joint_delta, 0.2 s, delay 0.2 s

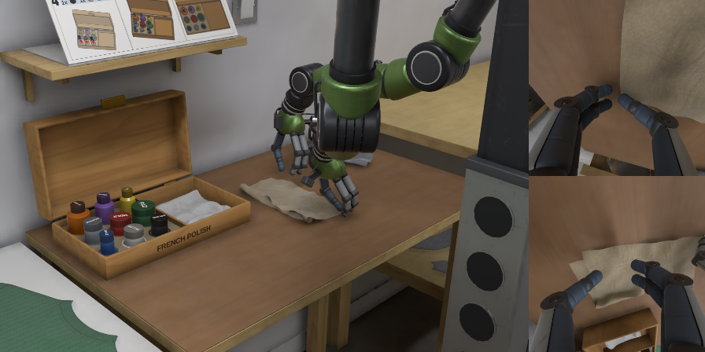R joints -8 19 62 1 -50 -166, 596 -123 877, -17 15 -98, -98 4 17, 40, tips 0 -29 146, 12 28 147, -12 28 147. L joints -42 6 71 -10 -46 -128, 401 -120 838, -21 -29 -94, 98 -6 -20, 7, tips 0 10 144, 12 -15 147, -12 -13 147. Torso joints 802. Base. Camera -586 964 1527, 70 -60 -39, -64 -76 1

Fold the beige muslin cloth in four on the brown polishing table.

R500501499500500500501t500500500i500501500m500500500 L513518475508509484511t500511503i500500500m500500500 B500500500
